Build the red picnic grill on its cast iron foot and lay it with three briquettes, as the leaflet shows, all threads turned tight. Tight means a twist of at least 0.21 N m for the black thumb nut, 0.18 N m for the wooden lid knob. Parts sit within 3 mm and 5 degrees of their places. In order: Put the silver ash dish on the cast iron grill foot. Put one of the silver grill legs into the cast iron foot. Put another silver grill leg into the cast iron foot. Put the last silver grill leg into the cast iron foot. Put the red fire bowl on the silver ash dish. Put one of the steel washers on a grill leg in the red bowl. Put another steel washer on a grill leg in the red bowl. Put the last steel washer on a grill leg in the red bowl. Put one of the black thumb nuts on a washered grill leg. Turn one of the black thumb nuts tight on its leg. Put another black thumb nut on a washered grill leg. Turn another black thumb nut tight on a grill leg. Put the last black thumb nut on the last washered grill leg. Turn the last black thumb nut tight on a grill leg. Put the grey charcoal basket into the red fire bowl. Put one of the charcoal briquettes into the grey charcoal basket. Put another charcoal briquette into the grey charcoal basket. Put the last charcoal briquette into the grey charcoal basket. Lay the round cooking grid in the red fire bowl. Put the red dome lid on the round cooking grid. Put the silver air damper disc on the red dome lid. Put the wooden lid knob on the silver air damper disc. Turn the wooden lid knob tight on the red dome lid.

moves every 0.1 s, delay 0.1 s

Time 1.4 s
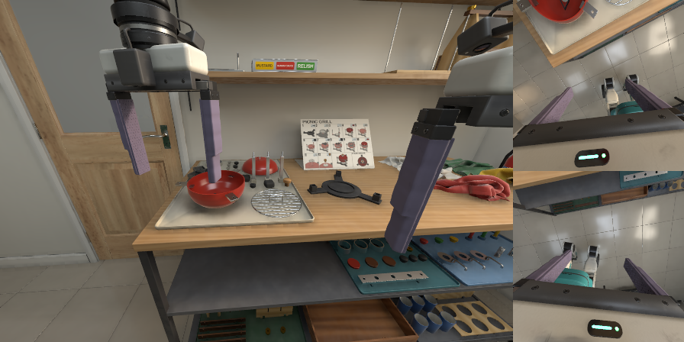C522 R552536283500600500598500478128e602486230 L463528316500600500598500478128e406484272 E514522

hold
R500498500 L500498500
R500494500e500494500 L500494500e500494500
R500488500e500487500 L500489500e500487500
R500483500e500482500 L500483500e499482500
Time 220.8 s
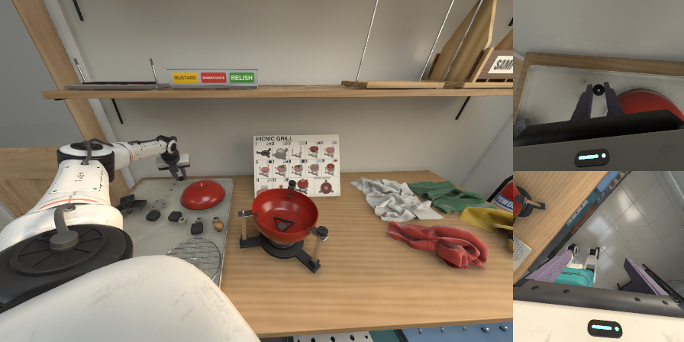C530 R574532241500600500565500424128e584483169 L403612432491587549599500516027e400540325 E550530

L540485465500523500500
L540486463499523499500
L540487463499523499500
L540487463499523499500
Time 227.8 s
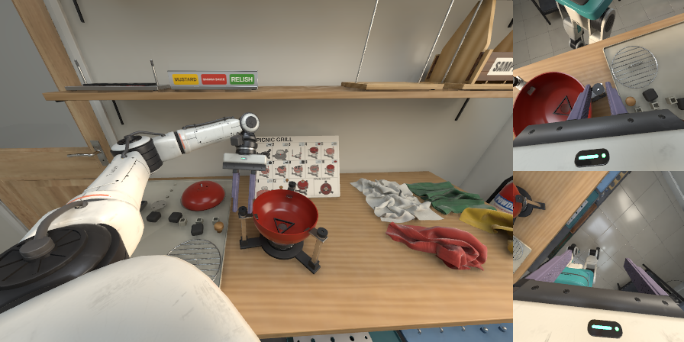C530 R574534241500600500565500424128e584484168 L485592349495587450401501511035e426543342 E550530

L501499498502482500500
L501499499504473500500
L502500500504465501500
L502500500504460502500
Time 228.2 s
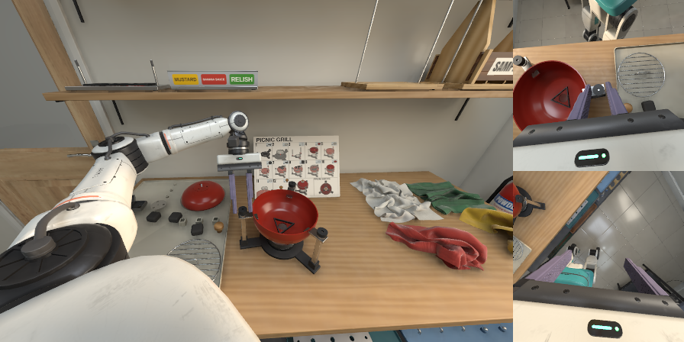C530 R574534241500600500565500424128e584484168 L486592349513589457404500471035e415542337 E550530

L502500501504457502500
L502500502504455502500e467500476
L502500502503455503500
L501500502502456504500
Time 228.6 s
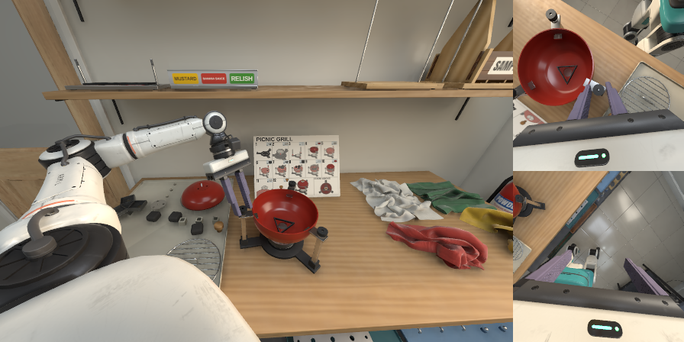C530 R574533241500600500565500424128e584484168 L487591349532592479444501417035e401540326 E550530

L500501502501456505500e485500486
L500501502501455505500
L500500502500455505500
L500500502499455504500
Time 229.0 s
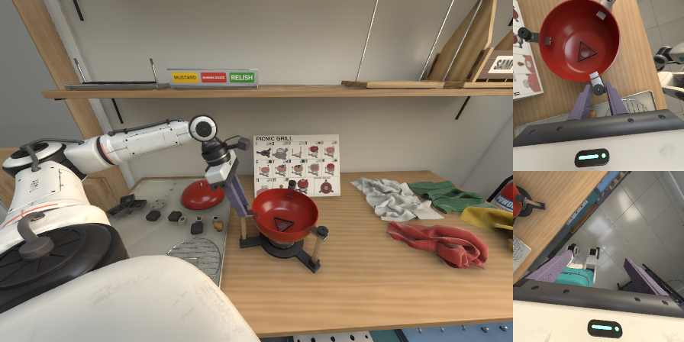C530 R574532241500600500565500424128e584484169 L487591350531595503509501400035e396539322 E550530

L499501502498455504500
L498501501497456504500
L498501501496456504500
L498501500496455504500
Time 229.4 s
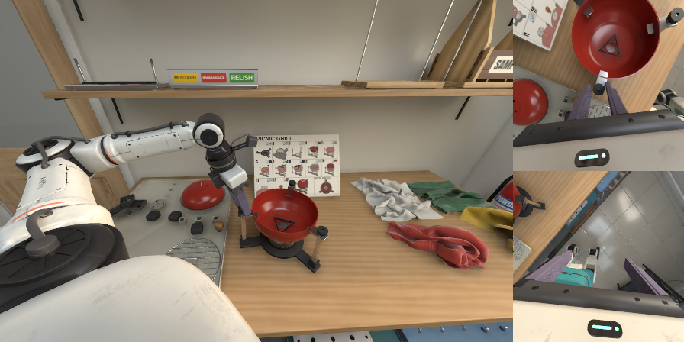C530 R574532241500600500565500424128e584483169 L486591351518597517570500428035e401539327 E550530

L499501499496455503500
L499501499495455502500
L499501498495455501500e520500514
L499500499495455500500
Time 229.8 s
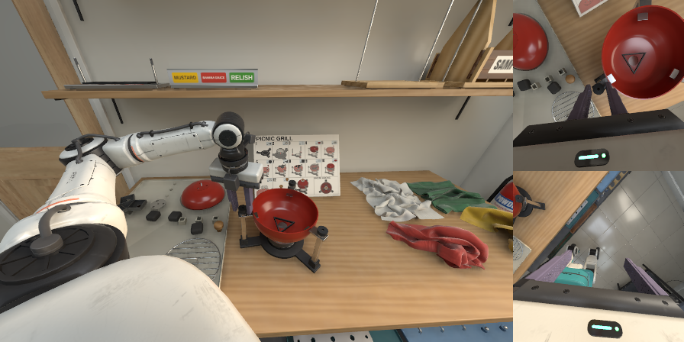C530 R574533241500600500565500424128e584484168 L486592350502599517599500490035e411541334 E550530

L499500499495455500500
Re500502500 L500501499495455499500e511499507
L500500500496456498500
L500499500496456497500
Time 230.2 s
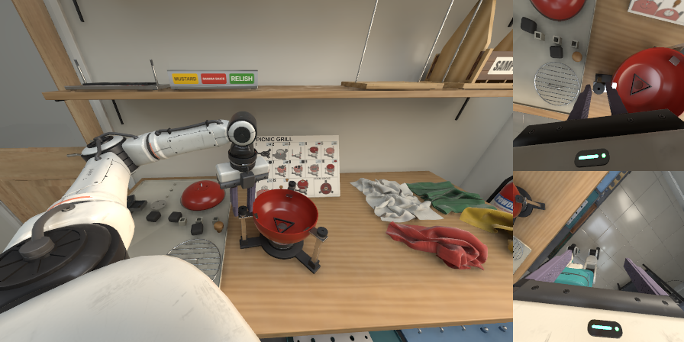C530 R574533241500600500565500424128e584484168 L485592350494600508583500555035e416541338 E550530

L500500500496456496500
L500500501498458496500
L500500500498462496484
L500500500499470497500
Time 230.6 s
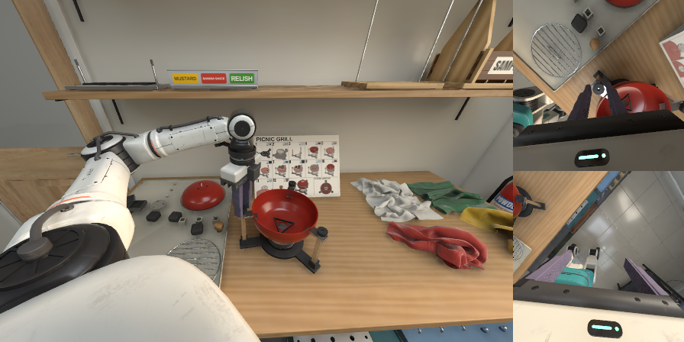C530 R574533241500600500565500424128e584484168 L485592350498600501534500594035e415541337 E550530

L500500500499478498500
L500500500500488498500
L500500500
L500500500500500500500
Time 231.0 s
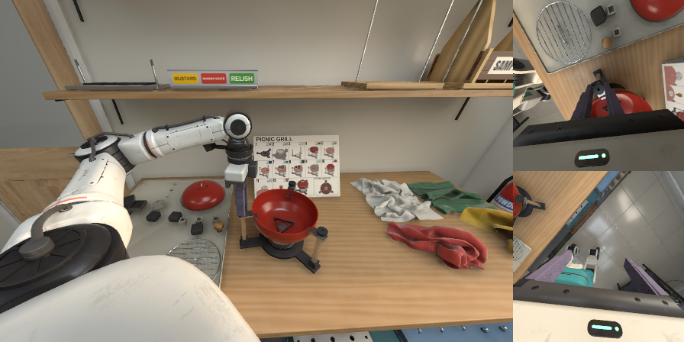C530 R574533241500600500565500424128e584484168 L485592350500600500513500599027e413541336 E550530

hold
hold
hold
L500500500500509500500
L500500500500521500500
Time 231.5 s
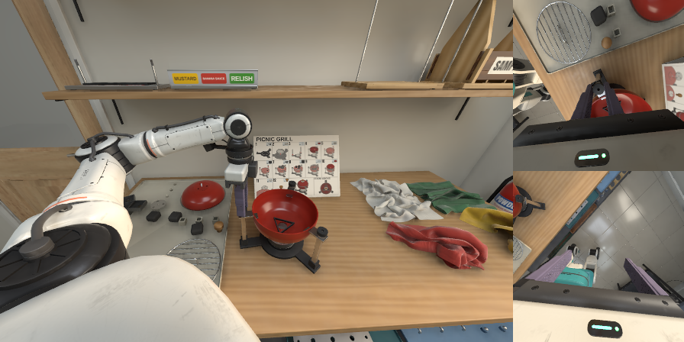C530 R574533241500600500565500424128e584484168 L485592350500600500515500599027e413541336 E550530

L500500500500535500500
L500500500500546500500
L500500500500550500500
L500500500500551500500
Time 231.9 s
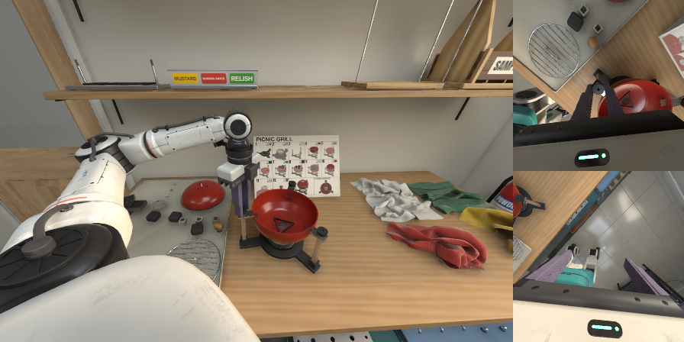C530 R574533241500600500565500424128e584484168 L485592350500600500567500574027e413541336 E550530

L500500500500552500500
L500500500500552500500
L500500500500551500500
L500500500500551500500
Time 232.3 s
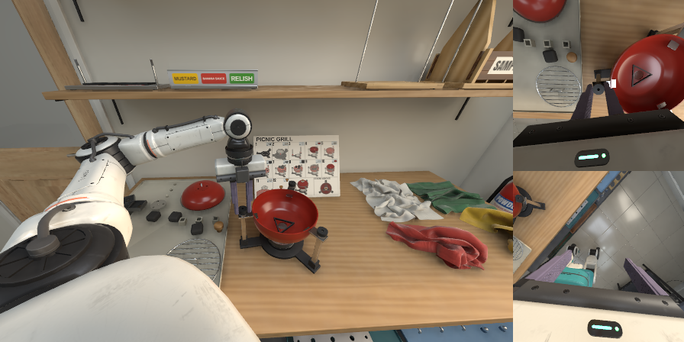C530 R574533241500600500565500424128e584484168 L485592350500600500600500504027e413541336 E550530

L500500500500552500500
L500500500501552500500
L500500500501551500500
L500500500500551500500e500497500
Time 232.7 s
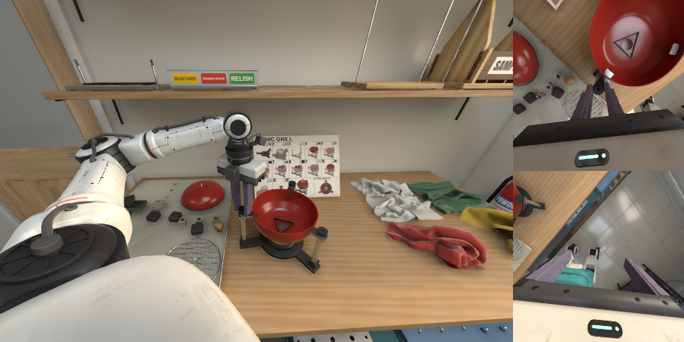C530 R574533241500600500565500424128e584484168 L485592350500600500573500432027e413542336 E550530

L500499500500552500500
L499499500501552500500
L499499500501551500500
L500499500500551501500
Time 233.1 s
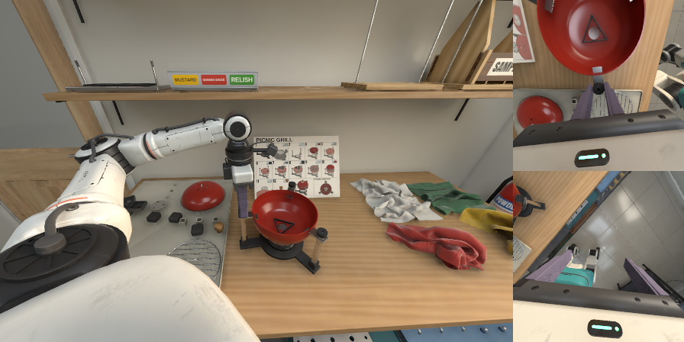C530 R574534241500600500565500424128e584484168 L485593350501600500502500400027e413542336 E550530

L500499501500552501500
L500499500500552500500
L500499500501551499500
L500499500501551500500
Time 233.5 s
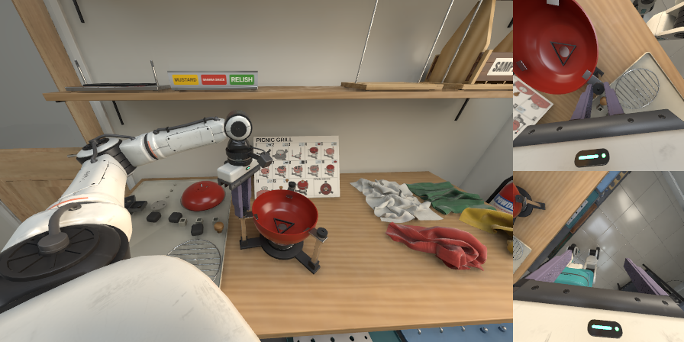C530 R574534241500600500565500424128e584484168 L485593350500600500424500435027e413542336 E550530

L500499500500552500500
L500499500500552500500
L500499500500551500500
L500499500500549500510
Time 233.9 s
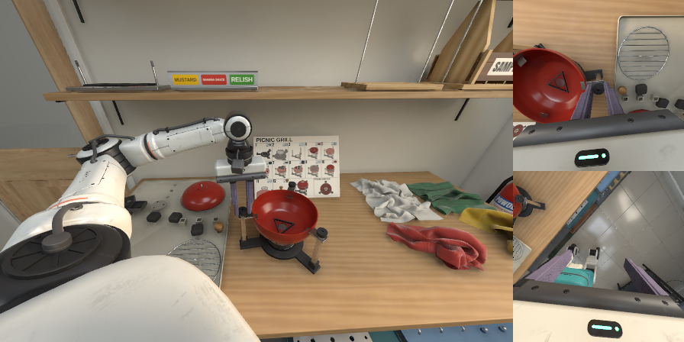C530 R574534241500600500565500424128e584484168 L485593350500600500400500500027e413542336 E550530

L500499500500539500508
L500499500500525500500
L500500500500504500500
L500500500500484500500
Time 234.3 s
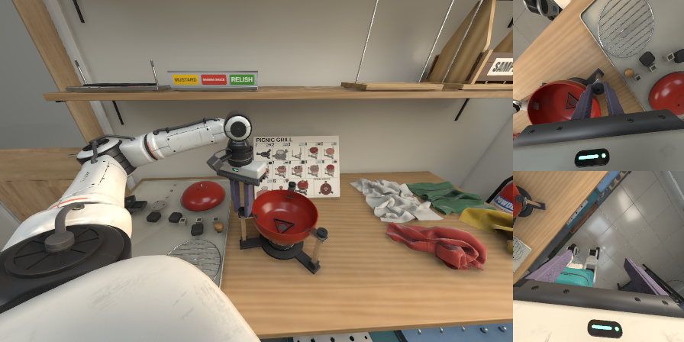C530 R574534241500600500565500424128e584484168 L485593350500600500412500547032e413543336 E550530

L500500500500466500500
L500500500500454500500
Re500501500 L500501500500450500500e499497499
L500501500500449500500
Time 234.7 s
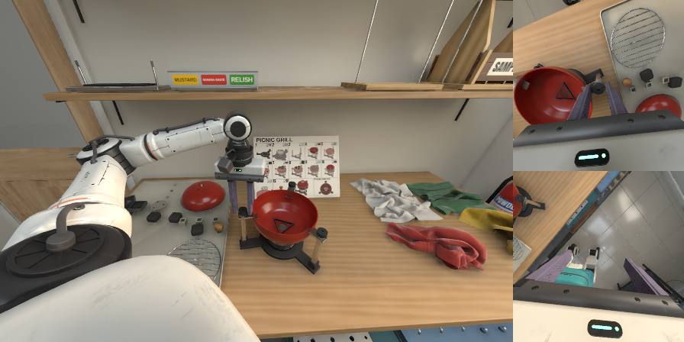C530 R574534241500600500565500424128e584484168 L485593350500600500401500483035e413542336 E550530

L500499500500448500500
L499500500500448500500
L500500500500449500500
L500500500499449500500
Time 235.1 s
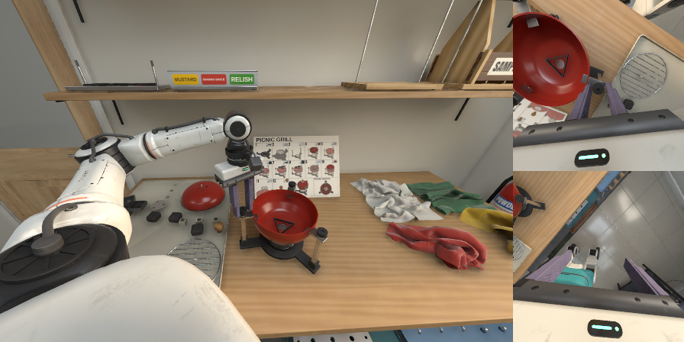C530 R574534241500600500565500424128e584484168 L485593350501600501436501424035e413542336 E550530

L500500500499448500500
L500500500500448500500
L500500500500449500500
L500500500500449500500
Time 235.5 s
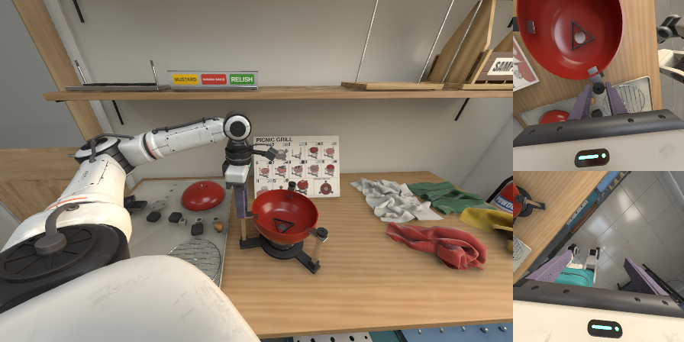C530 R574534241500600500565500424128e584484168 L485593350501600500510500400035e413542336 E550530

L500500500500449500500
L500500500500449500500
L500500500500448500500
L500500500499448500500
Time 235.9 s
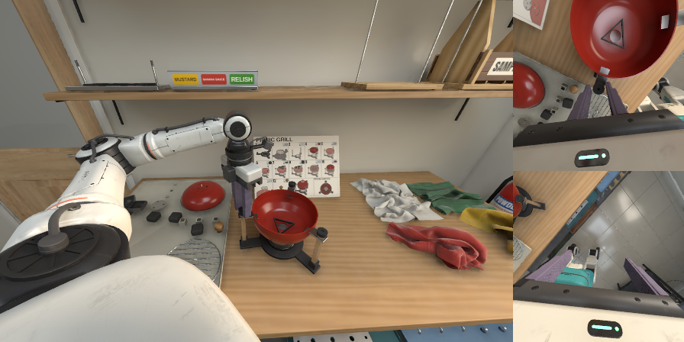C530 R574534241500600500565500424128e584484168 L485593350500600501578500437035e413542336 E550530

L500500500499449500500
L500500500500449500500
Re500501500 L500500500500448500500e499496500
L500500500500448500500
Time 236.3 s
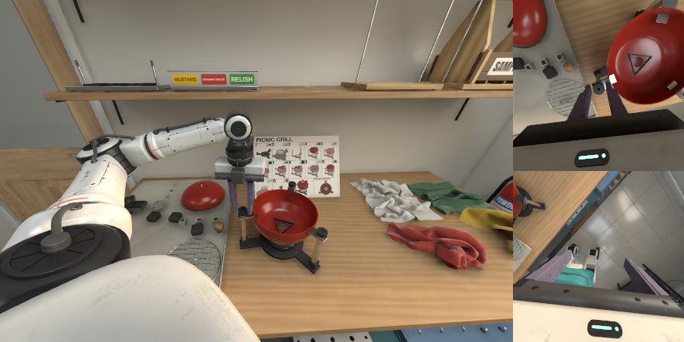C530 R574534241500600500565500424128e584484168 L485593350500600500599500511035e413542336 E550530

L500499500500449500500
L500501499500449500500
L500500500500448500500
L500500500500451500483
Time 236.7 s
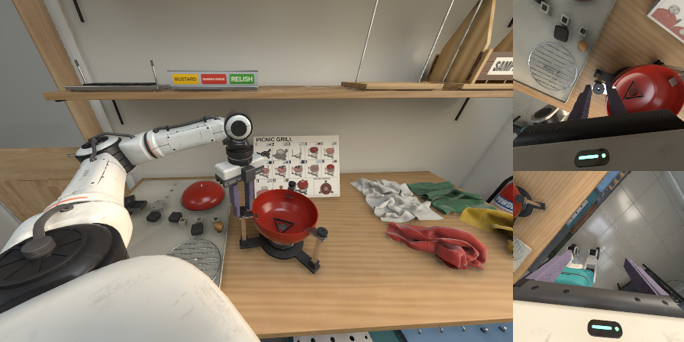C530 R574533241500600500565500424128e584484168 L485593350500600500562500579035e414541336 E550530

L500500500500462500500
L500500500500474500500
L500500500500487500500
L500500500500496500500
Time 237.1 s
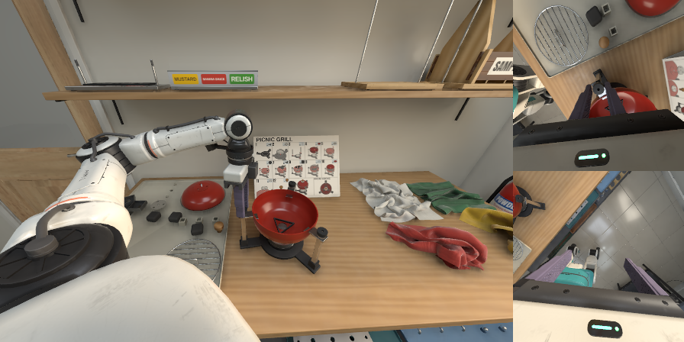C530 R574533241500600500565500424128e584484168 L485593350500600500515500599026e414541336 E550530

hold
hold
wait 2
L500500500500509500500
L500500500500521500500
